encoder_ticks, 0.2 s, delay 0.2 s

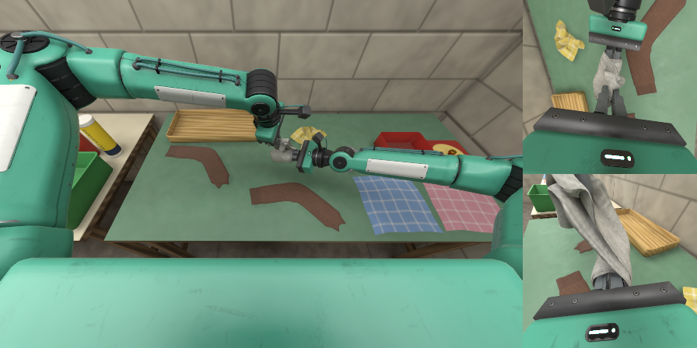R joints 73 53 -102 112 97 -2 138, 575 -84 161, 41 84 -36, 91 -34 23, 4. L joints 102 20 -100 109 80 -67 162, 545 -50 267, 30 -24 -92, -87 32 -36, 8. Torso joints 681. Base. Head 0 54. Camera 128 -2 662, 58 0 -81, 0 -100 0
2881,2655,892,3323,3150,2022,3622,4,3207,2273,911,3292,2960,1290,3887,8,681,0,0,2048,2049,2666

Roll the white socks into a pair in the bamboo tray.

2890,2653,879,3323,3241,2032,3736,0,3178,2301,911,3318,2914,1335,3916,5,681,0,0,2048,2050,2666
